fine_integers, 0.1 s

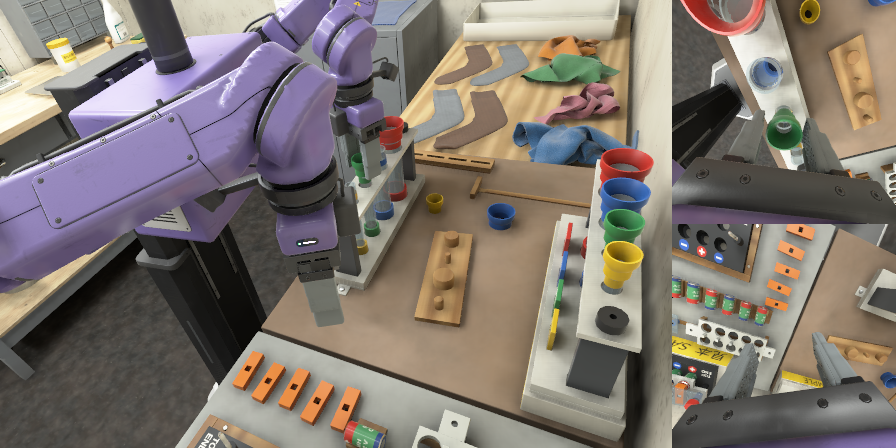R 411 -314 235, 0 0 -100, -38 93 0, 67. L 349 14 176, 0 1 -100, 79 -61 -1, 47. Base. Camera 579 -599 583, -35 70 -63, 93 32 -16
41089,-31405,23541,6040,-30804,2,6713,34898,1364,17583,-28111,-13846,-48,4686,0,0,0

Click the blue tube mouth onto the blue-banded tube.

41099,-31410,23527,6030,-30789,-10,6713,35066,1395,20474,-28117,-13854,-52,4686,6,0,-1
